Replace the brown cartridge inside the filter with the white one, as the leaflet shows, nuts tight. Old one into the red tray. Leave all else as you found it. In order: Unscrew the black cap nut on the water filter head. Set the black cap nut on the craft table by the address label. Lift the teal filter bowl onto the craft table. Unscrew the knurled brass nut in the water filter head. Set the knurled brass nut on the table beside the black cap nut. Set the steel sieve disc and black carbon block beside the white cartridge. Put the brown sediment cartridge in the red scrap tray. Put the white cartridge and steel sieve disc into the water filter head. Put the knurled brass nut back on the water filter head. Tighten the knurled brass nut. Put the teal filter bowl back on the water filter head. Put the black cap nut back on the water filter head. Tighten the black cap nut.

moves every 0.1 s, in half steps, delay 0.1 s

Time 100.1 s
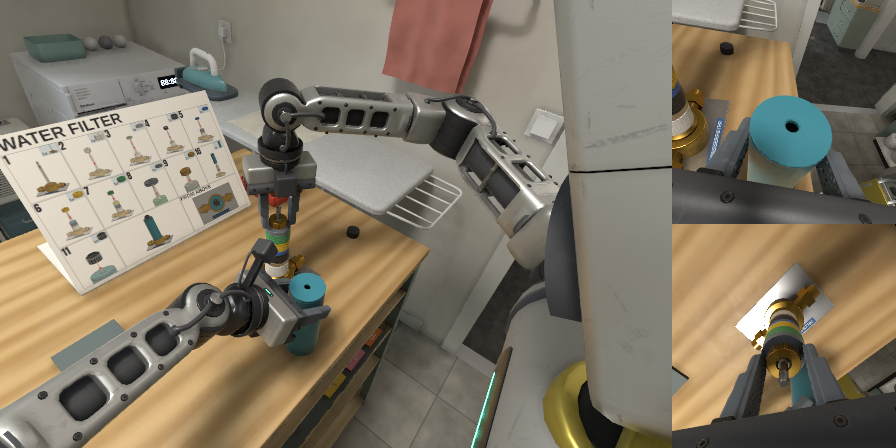C539 R488606372500600500583500556038e558556384 L506620342563550559568500427058e450570244

R500500500500480500500
R500502500500568500500
R500502500500612500500
R500502500500620500500e500488498
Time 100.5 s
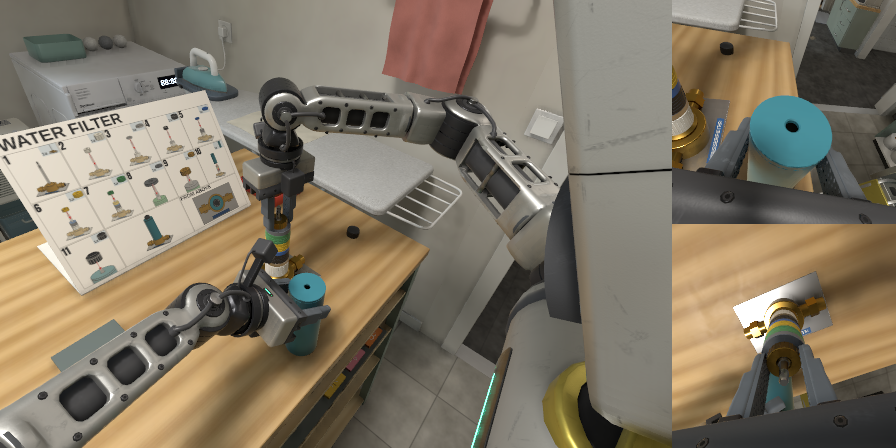C539 R488606372500600500585500552031e558556384 L506620342563550559568500427058e450570244

R500502500500620500500
R500502500500620500500
R502502500500620500500
R502502500500618500500
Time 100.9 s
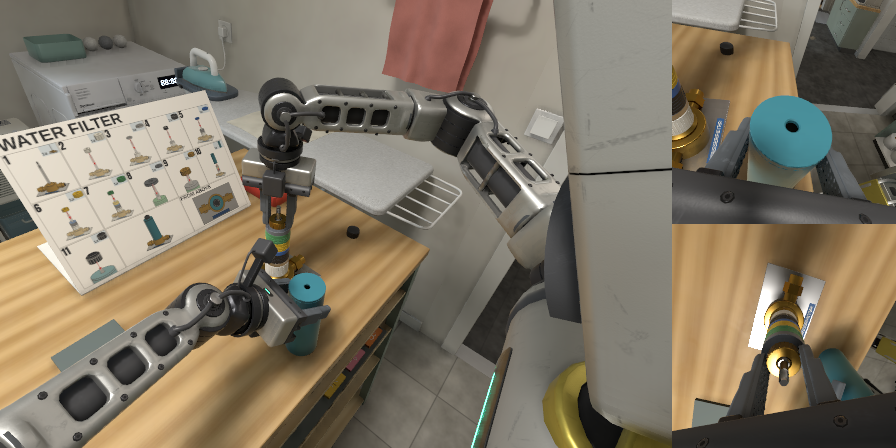C539 R488606372500600500594500466031e558554384 L506620342563550559568500427058e450570244

R502502500500618500500
R502502500500620500500e500488498
R502502500500620500500
R502502500500620500500
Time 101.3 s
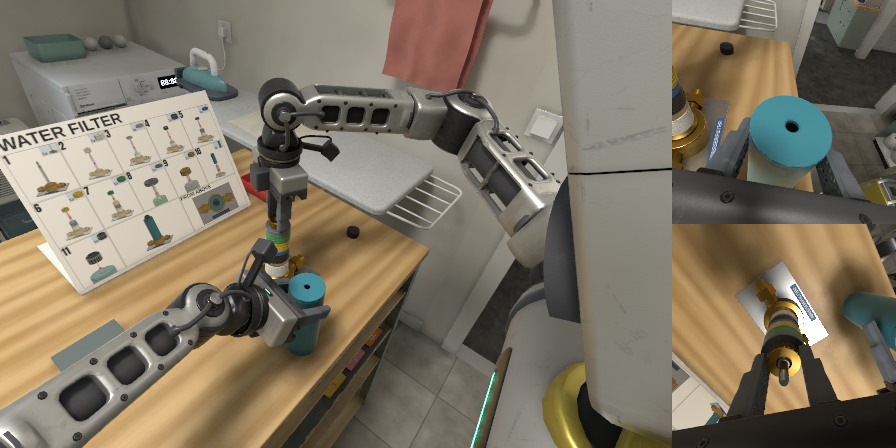C539 R487606372500600500532500405031e559552384 L506620342563550559568500427058e450570244

R502502500500620500500
R502502500500620500500
R502502500500618500500e501484496
R502502500500618500500
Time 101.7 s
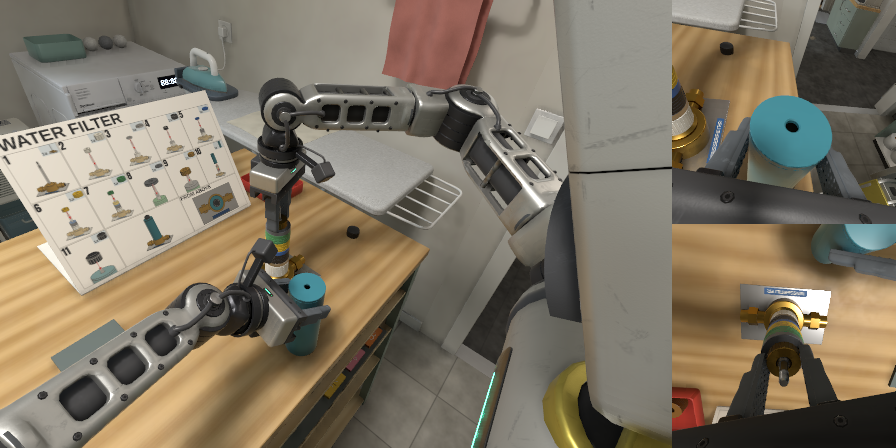C539 R487606372500600500456500410031e559552384 L506620342563550559568500427058e450570244

R502502500500620500500
R502502500500620500500
R502502500500620500500
R500502500500620500500
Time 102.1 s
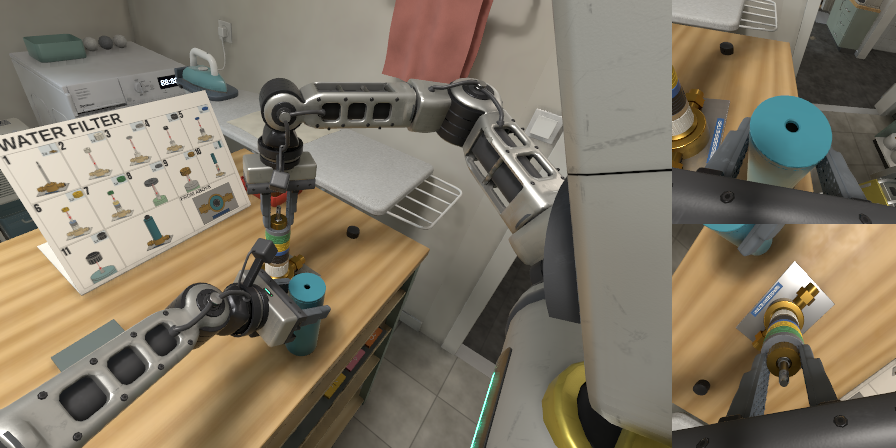C539 R488606372500600500401500488031e559549383 L506620342563550559568500427058e450570244

R500502500500620500500
R500502500500612500500e499484496
R500502500500572500500
R500502500500528500500
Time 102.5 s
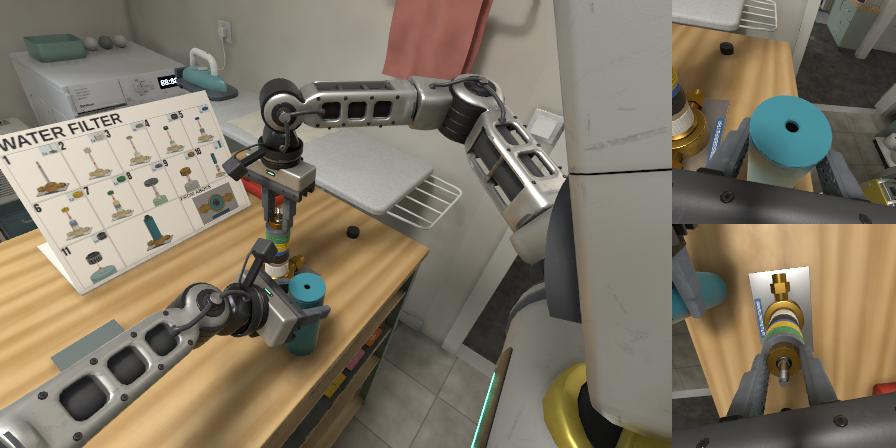C539 R488606372500600500423500564031e559546382 L506620342563550559568500427058e450570244

hold
hold
R502500500500520500500
R502500500500536500500
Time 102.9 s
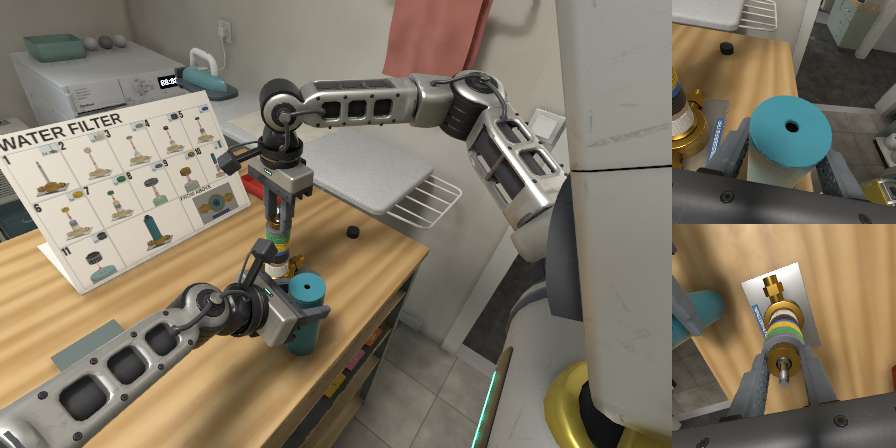C539 R488606372500600500428500569030e559546382 L506620342563550559568500427058e450570244

R500500500498528500500
hold
hold
R500500500500502498520
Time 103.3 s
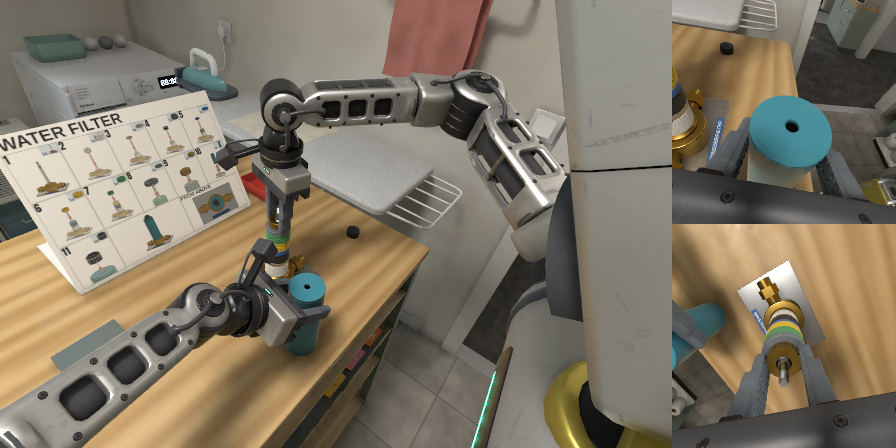C539 R488606372500600500439500579030e559546382 L506620342563550559568500427058e450570244

hold
R500500500500502500500
hold
R500496500
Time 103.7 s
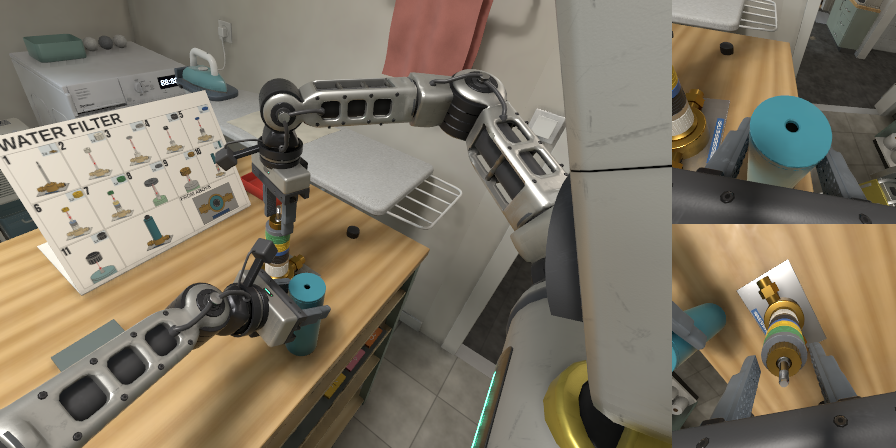C539 R488606372500600500440500580050e559546382 L506620342563550559568500427058e450570244

R500478500
R500456500 L500498500
R502440502500494500500 L500482500
R506440509500482500508 L500460500
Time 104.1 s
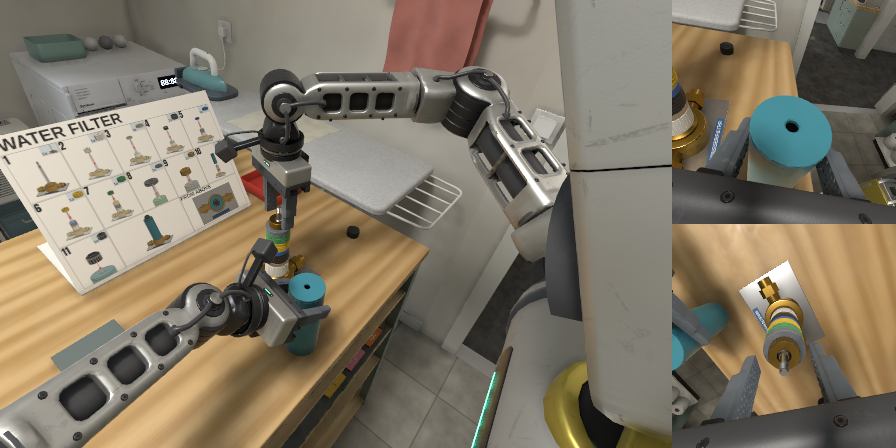C539 R488600372500600500439500580050e559543381 L506619342563550559568500427058e450569244

R520474522500454500500 L497436506500498500500
R534512537500424500500 L494418511
R544536547500404500500 L490402523500498500500
R546540551500396500500 L486392534500496500500
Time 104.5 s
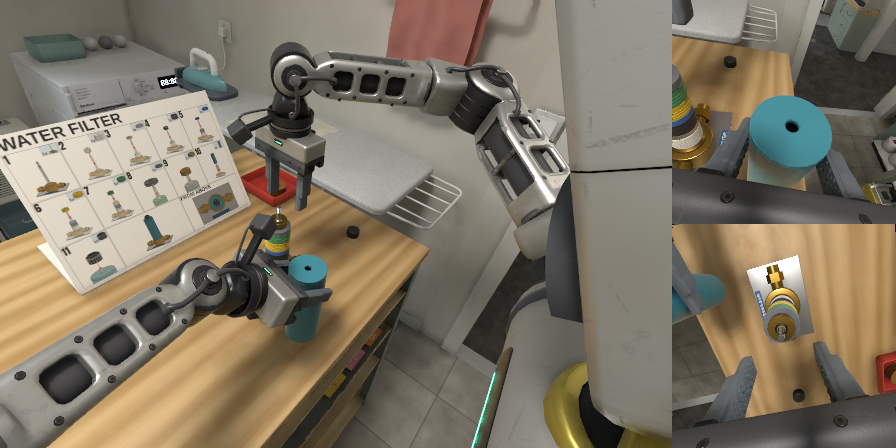C539 R493596378500600500412500548058e566546384 L505605343563550559569500427058e450558244

R546542551500392500500e546528516 L483390540500494500500e518438515
R546542549500392500500e545524512 L480392543500494498500e521442518
R546542549500394500500 L477394549500492498500
R546542551500394500500 L474398554502492500500
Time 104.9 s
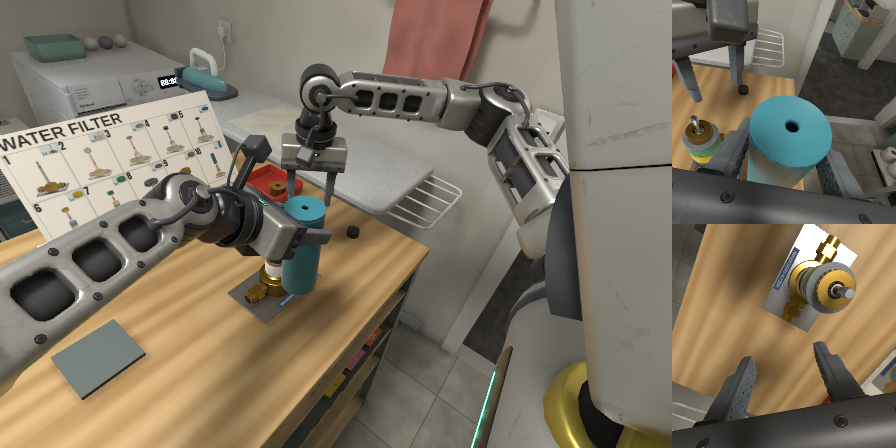C539 R503605388500600500404500471058e576552387 L501581352561550562572499430058e455546248

R546542551500392500500 L470406564502490500500
R546540551500392500500 L465420571500488500500
R546540551500392500500 L464450575500488500500
R546542549500394500500e535514500 L467482571502488500500
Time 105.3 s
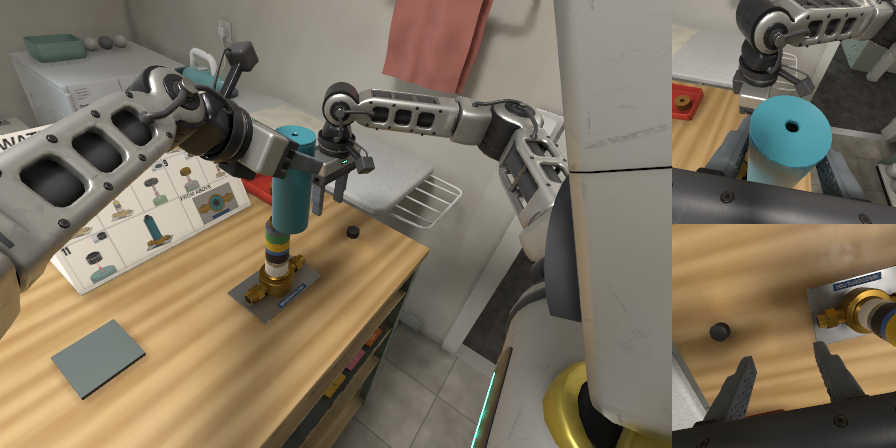C539 R513614400501600499454500411058e585559389 L494562366556550566577500436058e463541260

R546542549500394502500 L475510548
R544540549500392502500 L486524524
R546540549502392500500 L494518509500498500500
R544538549502396500500 L498508502500498500500
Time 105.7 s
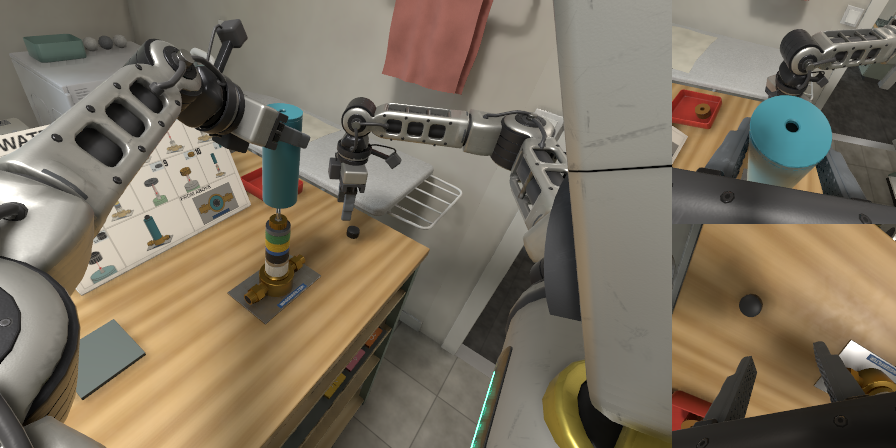C539 R523623410500600499532499405058e592562388 L490564375553550569579500439058e466544266

R537532541500412500500
R527524529500434500500
R516514515500464500500
R505504505500488500500
